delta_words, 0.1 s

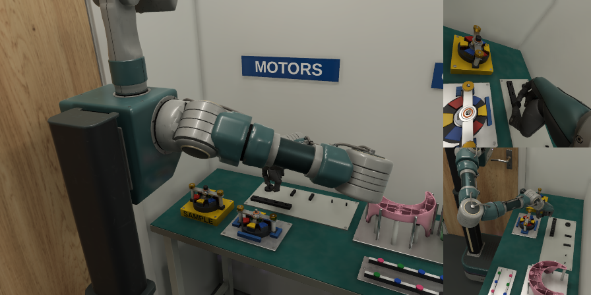R 125 631 1057, 1 100 0, -33 0 94, 4, tips 18 33 107, 18 58 108, 7 44 64, -10 41 57, -22 41 52. Base. Camera 737, -3 41 91, 100 7 0

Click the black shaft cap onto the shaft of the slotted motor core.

R left 31 down 1 near 40 tipaway 0 close 4t500503498i501495498m500500499r500500500l500500500 B500500500
